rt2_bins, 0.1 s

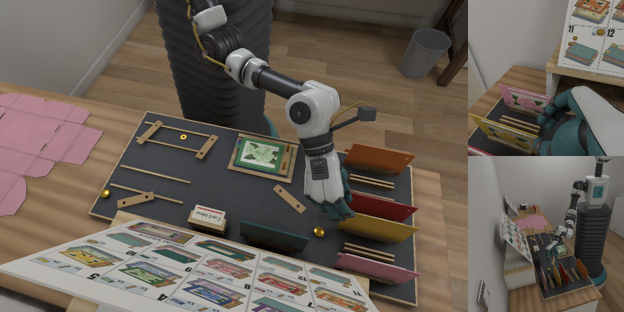R 656 -410 139, 54 19 -82, 36 -93 2, 18, tips 15 30 125, 24 64 126, 6 63 126, -10 41 66, -22 39 60. Base. Camera 621 -739 725, -34 41 -85, 80 60 -3

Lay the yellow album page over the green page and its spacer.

0 129 129 125 128 127 128 206 128 128 128 128 128 128 128 128 128 128 128 128 128 128 128 128 128 128
